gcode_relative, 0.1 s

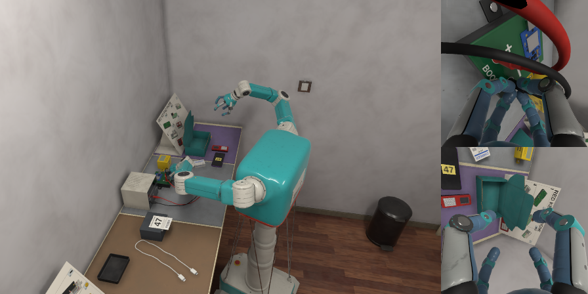R 483 -315 390, 66 12 -74, 73 -33 60, 69, tips 0 -42 123, 41 0 123, 0 41 123, -41 0 123. L 638 24 51, 69 -9 -72, 56 69 46, 5, tips 0 14 122, 8 0 120, 0 -5 119, -13 0 123. Base. Camera -324 1164 1319, 38 -71 -59, -87 -49 2

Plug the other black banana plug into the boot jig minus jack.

T1 G91 G1 X0.0 Y0.0 Z0.0 A0.0 B0.0 C0.0 S69.7
T2 G91 G1 X0.0 Y0.0 Z0.0 A0.0 B0.0 C0.0 S32.1
T2 M100 (thumb) 0.0 6.3 1.0
T2 M100 (index) 7.3 0.0 1.1
T2 M100 (middle) 0.0 -7.8 1.1
T2 M100 (ring) -8.2 0.0 1.0
